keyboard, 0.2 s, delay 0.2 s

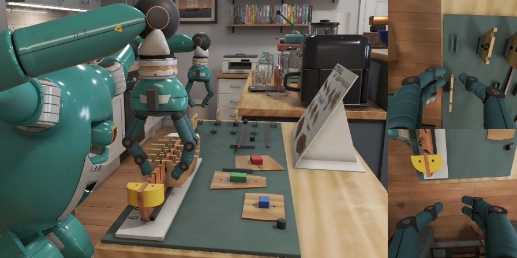R -53 218 660, 2 100 0, 99 -2 -16, 34, tips 0 -26 145, 12 25 146, -12 25 147. L 14 279 1624, -6 100 1, 99 6 -16, 24, tips 0 21 145, 12 -20 147, -12 -20 147. Base. Camera 384, 0 23 97, 100 0 0

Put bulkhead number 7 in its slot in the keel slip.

R> x1 B 0 -21 0.0
